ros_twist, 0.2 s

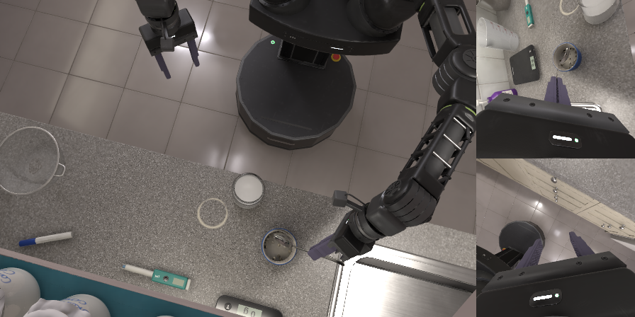R 432 -329 159, 14 11 -98, 65 -76 0, 66. L 783 90 131, 46 -36 -81, -72 39 -58, 2. Camera 799 -90 968, -21 -5 -98, -25 97 0

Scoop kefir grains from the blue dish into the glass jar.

right_twist: {linear: {x: 0.000, y: 0.000, z: 0.000}, angular: {x: 0.00, y: 0.00, z: 0.00}}
right_gripper: {position: 0.066}
left_twist: {linear: {x: 0.003, y: 0.005, z: -0.087}, angular: {x: 0.00, y: 0.00, z: 0.00}}
left_gripper: {position: 0.000}
